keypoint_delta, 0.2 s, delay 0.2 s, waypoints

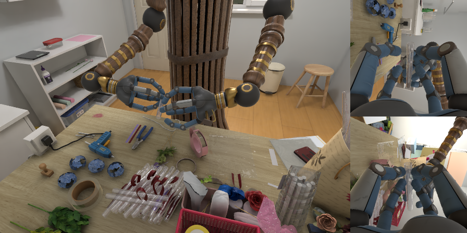R -78 405 657, 96 26 -7, 13 -68 -72, 24, tips 0 -22 177, 21 0 178, 0 22 177, -21 0 178. L -42 400 555, -96 26 8, -24 -68 -69, 52, tips 0 36 179, 35 0 179, 0 -35 179, -36 0 178. Camera 1361, -2 61 79, 100 3 0

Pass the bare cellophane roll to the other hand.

R500500500501491490498510510t500503499i495496498m497497498r504504498 L473505502502504502499498496t500500500i500500500m500500500r500500500
